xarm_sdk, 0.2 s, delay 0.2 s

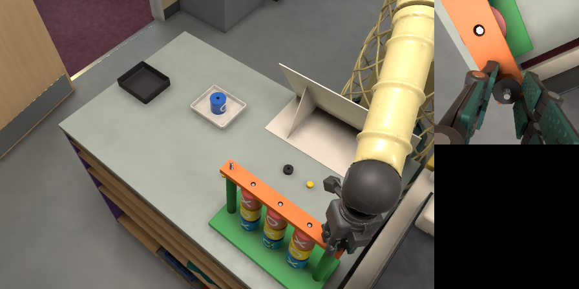R 1032 0 268, 0 0 -100, -62 78 0, 29. Camera 1402 -37 1045, -48 -32 -82, -52 85 -3
arm.set_servo_cartesian([1032.1, 0.3, 268.2, 179.8, -0.2, -141.7])
arm.set_gripper_position(222)

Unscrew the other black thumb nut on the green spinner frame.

arm.set_servo_cartesian([1031.2, 0.7, 267.8, 180.3, 0.0, -130.6])
arm.set_gripper_position(0)
